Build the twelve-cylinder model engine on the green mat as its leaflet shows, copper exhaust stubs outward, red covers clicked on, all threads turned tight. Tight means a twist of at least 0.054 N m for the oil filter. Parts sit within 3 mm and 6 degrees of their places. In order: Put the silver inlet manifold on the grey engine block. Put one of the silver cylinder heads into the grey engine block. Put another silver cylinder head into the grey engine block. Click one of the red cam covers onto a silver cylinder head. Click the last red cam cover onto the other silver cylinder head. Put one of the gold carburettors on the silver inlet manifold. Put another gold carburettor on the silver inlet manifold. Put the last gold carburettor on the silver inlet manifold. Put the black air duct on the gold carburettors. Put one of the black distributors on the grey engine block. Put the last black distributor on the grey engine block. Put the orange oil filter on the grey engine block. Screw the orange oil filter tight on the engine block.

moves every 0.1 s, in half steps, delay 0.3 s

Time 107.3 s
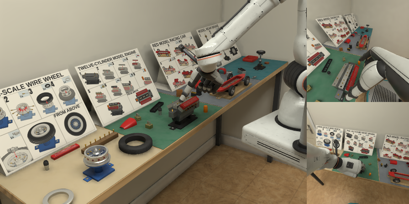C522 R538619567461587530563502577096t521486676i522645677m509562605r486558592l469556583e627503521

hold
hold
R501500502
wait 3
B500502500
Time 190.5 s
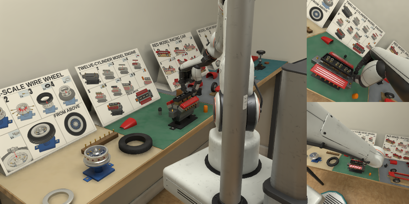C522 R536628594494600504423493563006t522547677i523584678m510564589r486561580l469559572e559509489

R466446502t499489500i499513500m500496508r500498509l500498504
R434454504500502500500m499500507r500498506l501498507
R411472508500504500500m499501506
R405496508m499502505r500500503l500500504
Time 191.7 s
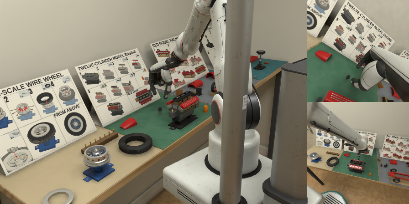C522 R502632597495600503426494567027t521533677i522600678m509562604r486558593l470556584e549510492

hold
hold
hold
hold
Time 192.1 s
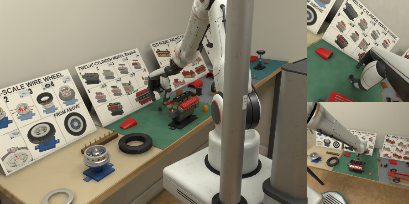C522 R501638597495600504426493567026t521533677i522600678m509562605r486557594l470556585e548512496

R502498499
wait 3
R502510499t500505500i500495500
R504522500501502502500
R504532500i500494500
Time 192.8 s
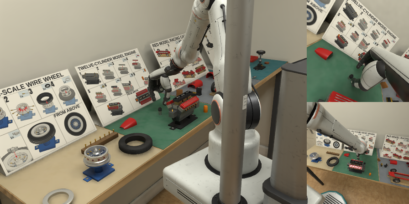C522 R501638597495600504426493567026t521533677i522600678m509562605r486557594l470556585e548512496

R504534498t500504500i500495500
R502532499500500500500t500504499i500495499m500500499l501500499
R502526499t500501500i500498500m500500501l501500500
R500516500t500502499i500496499m499500500
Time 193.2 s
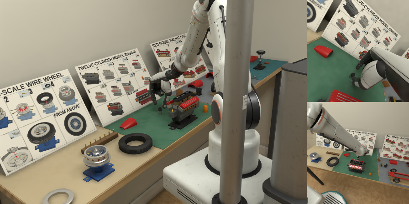C522 R502643598494600505427493568019t522538677i522595678m509562605r486557594l470556585e547513499

R501512497t500507499i501491498m500500497r500501497l500500498
Rt499500501i499501500m500500501r500500501l500500501
Rm500500501r500500501l500500501
Rt500496501
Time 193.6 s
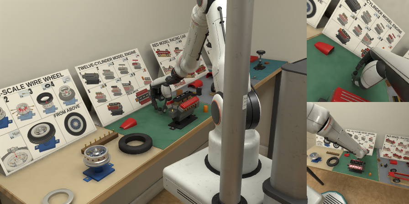C522 R502649598494600504427493568013t522542676i522590678m509562605r486557593l470556584e547515503

hold
R499498498t500504500i500498500
Rt500506500i500496500
Rt500506500i501496500
Rt500505500i501495500m499500500
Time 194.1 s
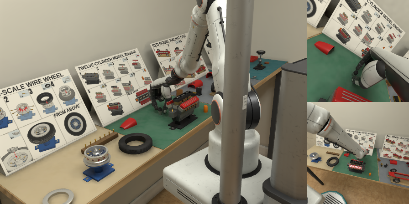C522 R502649598494600504427493568014t521541677i522591678m509562605r486557594l470556585e547516503

Rt500505500i501495500
Rt500505500i501495500
Rt500503499i500497499
Rt501510497i501491497m501500497r500501497l500500497
